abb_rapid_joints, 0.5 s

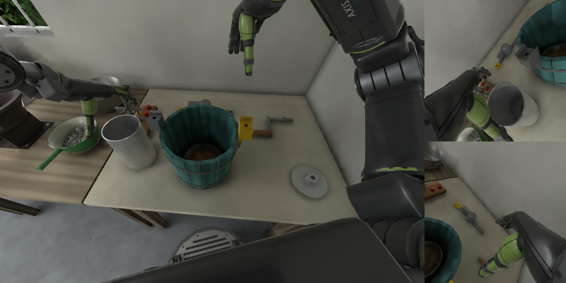R joints 99 39 -55 108 -106 112 -121, 462 -167 1096, 0 0 -100, 100 0 0, 96, tips 15 -12 123, 21 106 124, 4 106 125, -13 107 122, -28 104 102. L joints 73 53 -48 114 81 -84 15, 465 184 964, 0 0 -100, -77 64 0, 96, tips 15 29 113, 21 -122 113, 4 -123 114, -13 -123 111, -29 -119 90. Torso joints 304. Base. Camera 96 -16 1266, 60 -13 -79, -22 -98 0
T_ROB_R: MoveAbsJ [99.1,39.2,-54.5,107.7,-106.4,111.7,-121.4], vmax, fine, tool0;
T_ROB_R: g_MoveTo 96.0;
T_ROB_R: Set_thumb [14.9,-11.9,123.1];
T_ROB_R: Set_index [21.1,105.6,124.2];
T_ROB_R: Set_middle [3.9,106.2,125.3];
T_ROB_R: Set_ring [-12.6,106.7,121.6];
T_ROB_R: Set_little [-28.2,104.3,102.2];
T_ROB_L: MoveAbsJ [72.8,53.4,-48.3,113.6,81.3,-83.6,14.7], vmax, fine, tool0;
T_ROB_L: g_MoveTo 96.0;
T_ROB_L: Set_thumb [15.4,29.0,112.9];
T_ROB_L: Set_index [21.0,-121.9,113.3];
T_ROB_L: Set_middle [3.9,-122.9,114.3];
T_ROB_L: Set_ring [-12.6,-123.4,110.9];
T_ROB_L: Set_little [-29.1,-118.8,90.2];
Set_torso [304.3];
Set_base [0.0,0.0,0.0];

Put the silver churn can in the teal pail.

T_ROB_L: MoveAbsJ [70.6,54.0,-48.9,115.2,79.6,-81.7,15.3], vmax, fine, tool0;
T_ROB_L: Set_thumb [15.3,29.2,112.7];
T_ROB_L: Set_index [20.9,-122.0,113.3];
T_ROB_L: Set_middle [3.9,-123.1,114.3];
T_ROB_L: Set_ring [-12.7,-123.8,110.3];
